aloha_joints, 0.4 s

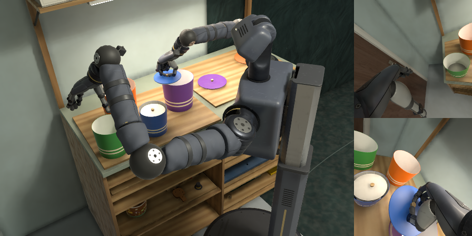R joints 101 61 -85 123 -109 80 -120, 503 -218 219, 0 0 -100, 100 6 0, 3, tips 18 32 106, 18 57 108, 6 44 67, -10 41 59, -22 40 54. L joints 116 60 -72 97 85 -98 36, 519 321 405, 0 0 -100, -100 0 0, 96, tips 15 12 123, 21 -106 124, 4 -106 125, -13 -107 122, -28 -104 102. Torso joints 643. Base. Camera -137 1104 1056, 34 -73 -59, -92 -38 -6
[2.019, 1.040, -1.263, 1.688, 1.487, -1.718, 0.627, 1.00, 0.015, 0.012, 0.123, 0.021, -0.106, 0.124, 0.004, -0.106, 0.125, -0.013, -0.107, 0.122, -0.028, -0.104, 0.102, 1.765, 1.058, -1.483, 2.140, -1.903, 1.405, -2.095, 0.03, 0.018, 0.032, 0.106, 0.018, 0.057, 0.108, 0.006, 0.044, 0.067, -0.010, 0.041, 0.059, -0.022, 0.040, 0.054, 0.643, 0.000, 0.000, 0.000]

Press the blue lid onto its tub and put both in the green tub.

[2.019, 1.041, -1.262, 1.689, 1.488, -1.718, 0.627, 1.00, 0.015, 0.012, 0.123, 0.021, -0.106, 0.124, 0.004, -0.106, 0.125, -0.013, -0.107, 0.122, -0.028, -0.104, 0.102, 1.687, 0.812, -1.510, 2.062, -2.004, 1.350, -2.038, 0.01, 0.018, 0.033, 0.106, 0.019, 0.054, 0.106, 0.006, 0.044, 0.067, -0.010, 0.041, 0.060, -0.021, 0.040, 0.054, 0.643, 0.000, 0.000, 0.000]
